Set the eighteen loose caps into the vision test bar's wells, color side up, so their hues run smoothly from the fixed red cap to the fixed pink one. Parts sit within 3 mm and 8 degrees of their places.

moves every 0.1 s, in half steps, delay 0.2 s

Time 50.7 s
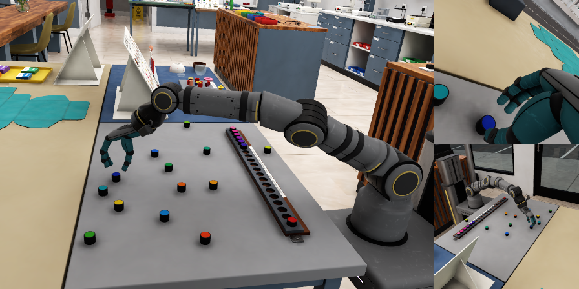C524 R445610460491599490405495531030t512518605i520561605m505560605e552571448

hold
hold
hold
R501498502
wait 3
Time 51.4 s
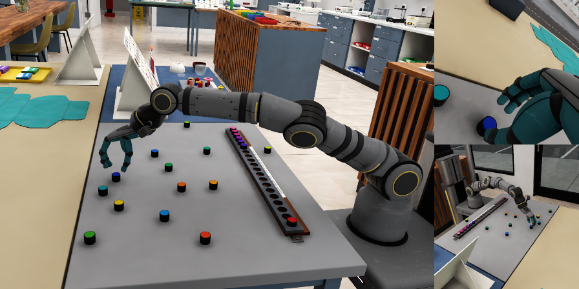C524 R445611460491599490405494531030t512518605i520561605m505560605e552571448

R500508500
R498518501
R498526501
R500526500t500504500i500498500m500498500
R500522500t500506500i500496500m500496500
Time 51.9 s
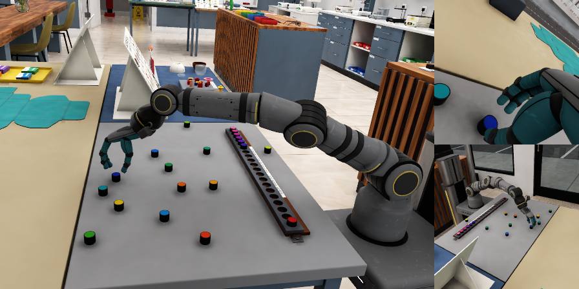C524 R445612460491599490405494531030t512518605i520561605m505560605e552571448

R500516500i500496500m500496500
Rt500505500i500496500m500496500
Rt500505500i500496500m500496500
Rt500505500i500496500m500496500
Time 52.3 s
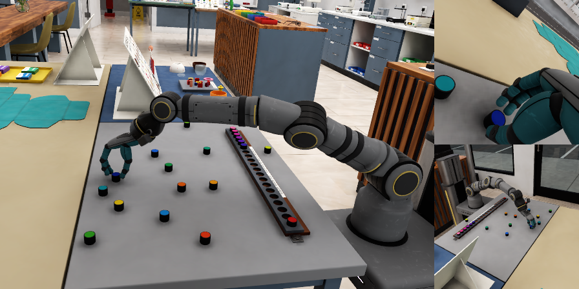C524 R445616460491599490405494531021t512523605i520558605m505557605e552572448

Rt500501500i499496500m500496500
Rt500503499i499499500m500499500
R500498500t501508497i499498499m500498499
R501486502t501513496i499497499m500497498
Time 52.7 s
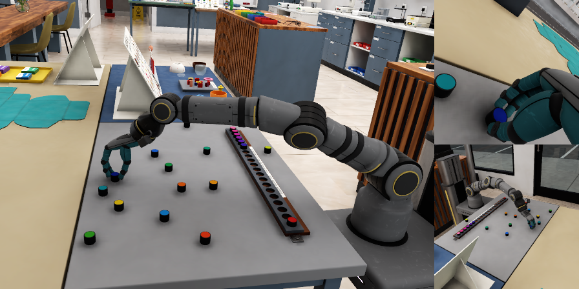C524 R445616460491599490405494531016t512525605i520554605m505553605e552572447

R504472502i499495499m500496498
R512458508t501510497m500495498
R526456515500498500500i499494498
R548460530500496500500
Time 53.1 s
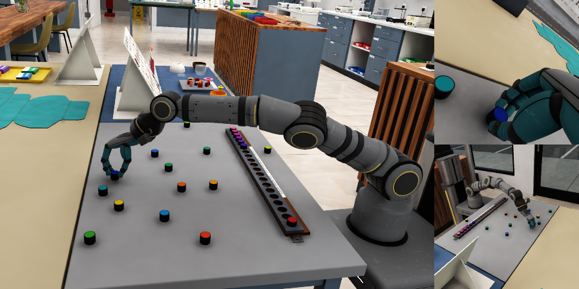C524 R445614460491599490405494531014t513528604i520555606m505554605e553570448

R570468543500492500500
R591480557500490500500e572408505
R605492564500488500500
R613500567502488499500
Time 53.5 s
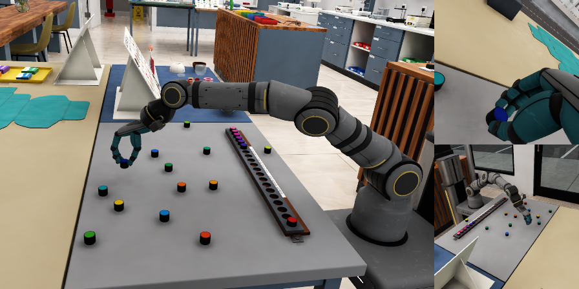C524 R456607467491599489404494527014t513528604i520555605m505554605e562557448

R617502569500488497500
R617502569500488497500
R616500570500488497500
R616500570500488497500
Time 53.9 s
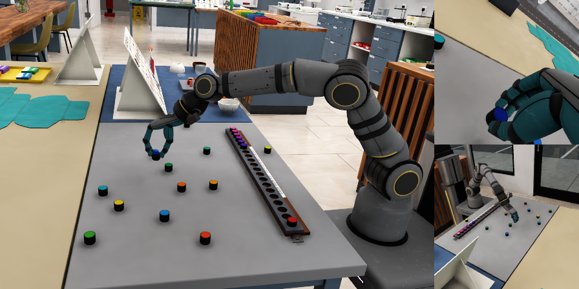C524 R473607477491599489402494521014t513528604i520555605m505554605e577544453

R616500570500488497500
R617500572499488498500
R616500570499488498500
R616500570499488498500
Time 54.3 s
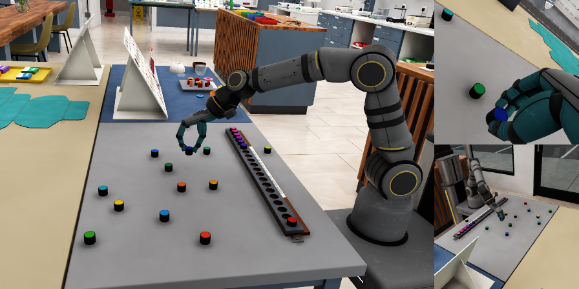C524 R494607488492599489401494514014t513528604i520555605m505554605e591538458

R613500570500488497500t500509497i500495499
R603502565502490499500
R591504557502490499500
R573506544
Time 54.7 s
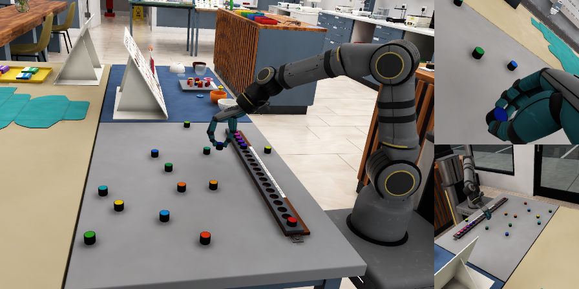C524 R514607500493599488400494507014t513527604i520555605m505554605e601535460

R555508535499494498500
R538508523
R524508516
R512506508
